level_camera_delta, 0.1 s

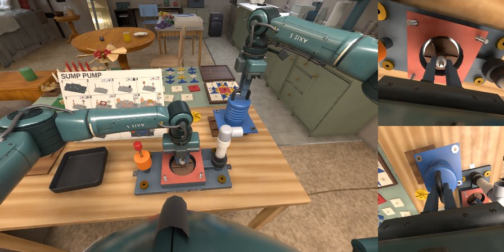R 191 296 480, -2 100 0, 8 0 -100, 12. L -24 470 308, 0 100 0, 100 0 7, 21. Base. Camera 546, 0 70 71, 100 0 0

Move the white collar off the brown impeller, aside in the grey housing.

R500494499500500500488 L500497499500500500490 B500500500
